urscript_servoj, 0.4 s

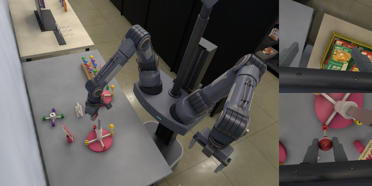R joints -39 47 -44 96 14 47 60, 495 -152 143, 3 0 -100, 90 44 2, 27. L joints -8 3 -23 82 -18 89 -16, 380 403 394, 0 0 -100, 0 100 0, 110. Torso joints 554. Base. Camera 857 428 1068, -54 -44 -72, -73 67 13
servoj([-0.6728, 0.8246, -0.7604, 1.6803, 0.2470, 0.8194, 1.0407]) # right
rq_move(191) # right
servoj([-0.1334, 0.0546, -0.4075, 1.4393, -0.3161, 1.5554, -0.2831]) # left
rq_move(0) # left
set_torso([0.554])
set_base([0.000, 0.000, 0.0000])

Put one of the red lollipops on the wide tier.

servoj([-0.6934, 0.8709, -0.7738, 1.6597, 0.2327, 0.8314, 1.0761]) # right
rq_move(202) # right
